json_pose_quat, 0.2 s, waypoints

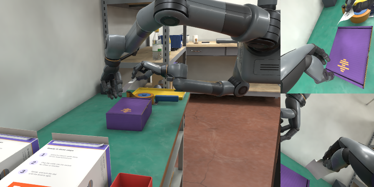R 600 -92 946, 80 5 -59, 59 4 80, 0, tips 16 39 123, 24 52 124, 6 51 124, -14 43 56. L 619 106 910, -27 18 -95, -77 55 33, 35, tips 17 -21 123, 26 -73 125, 6 -73 125, -13 -40 66. Base. Camera 209 1071 1199, 29 -92 -27, -96 -29 -3
{"right": {"position": [0.600, -0.092, 0.946], "rotation": [0.311, 0.609, 0.652, 0.327], "gripper": 0.000, "thumb": [0.016, 0.039, 0.123], "index": [0.024, 0.052, 0.124], "middle": [0.006, 0.051, 0.124], "ring": [-0.014, 0.043, 0.056]}, "left": {"position": [0.619, 0.106, 0.910], "rotation": [0.081, 0.452, -0.876, -0.144], "gripper": 0.035, "thumb": [0.017, -0.021, 0.123], "index": [0.026, -0.073, 0.125], "middle": [0.006, -0.073, 0.125], "ring": [-0.013, -0.040, 0.066]}, "base": [0.000, 0.000, 0.000]}

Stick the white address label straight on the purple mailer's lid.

{"right": {"position": [0.579, -0.046, 0.946], "rotation": [0.313, 0.606, 0.652, 0.331], "thumb": [0.017, 0.043, 0.122], "index": [0.024, 0.049, 0.123], "middle": [0.006, 0.050, 0.124], "ring": [-0.013, 0.043, 0.057]}, "left": {"ring": [-0.013, -0.041, 0.066]}}
